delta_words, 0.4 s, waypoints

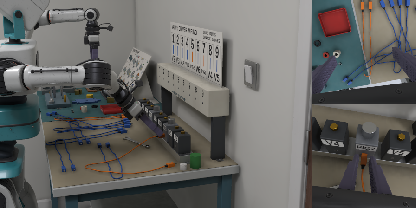R 0 557 1764, 65 74 19, 27 0 -96, 23. L -302 380 2223, 0 100 0, 21 0 -98, 128. Base. Camera 626, 0 24 97, 100 2 0

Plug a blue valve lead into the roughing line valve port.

R left 38 up 28 near 3 ccw 11 tipleft 1 L up 1
